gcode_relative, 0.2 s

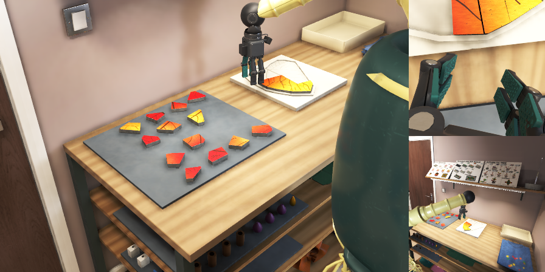R 763 -319 88, -6 3 -100, -90 44 6, 68. Base. Camera -217 861 855, 60 -57 -56, -70 -71 -3

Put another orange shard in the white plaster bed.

G91 G1 X7.9 Y54.8 Z0.0 A-0.3 B-0.5 C-4.0 S68.1
